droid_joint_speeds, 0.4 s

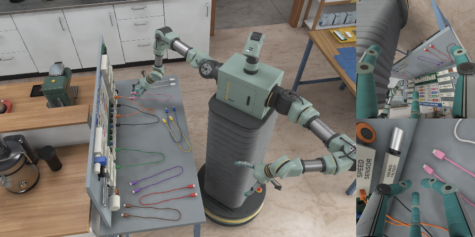R joints 36 106 -116 101 -21 -44 2, 128 -759 98, 39 -59 -71, -37 60 -71, 24, tips 0 -17 147, 18 10 146, -18 10 146. L joints 95 71 -96 122 -88 76 52, 383 230 286, -2 -53 -85, 88 39 -27, 142, tips 0 82 147, 71 -41 147, -71 -41 147. Torso joints 482. Base. Camera 1120 437 1491, -51 -43 -74, -61 79 -4

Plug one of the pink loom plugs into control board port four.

[0.02, -0.27, -0.26, -0.37, -0.17, -0.03, 0.42, 0.84, 0.000, 0.000, 0.000, 0.000, 0.000, 0.000, 0.000, 0.000, 0.000, 0.00, 0.00, 0.00, 0.00, 0.00, 0.00, 0.00, 0.00, 0.000, 0.000, 0.000, 0.000, 0.000, 0.000, 0.000, 0.000, 0.000, 0.000, 0.000, 0.000, 0.000]
